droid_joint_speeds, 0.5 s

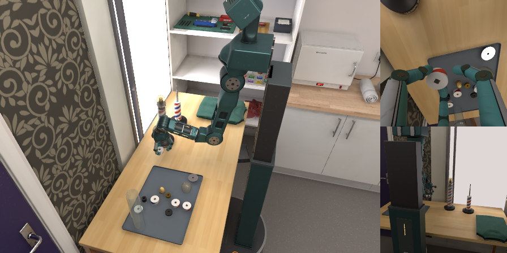R joints -13 5 107 -30 -88 -131, 436 33 167, -3 2 -100, -75 66 4, 49, tips 0 -34 152, 27 15 152, -29 17 152. Torso joints 789. Base. Camera -56 1059 1271, 23 -73 -64, -96 -29 -1

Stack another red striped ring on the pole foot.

[0.52, 0.15, 0.41, 0.00, -0.43, -0.32, 0.68, 0.000, -0.003, 0.000, 0.000, 0.000, 0.000, 0.000, 0.000, 0.000, 0.000, 0.000, 0.000, 0.000]
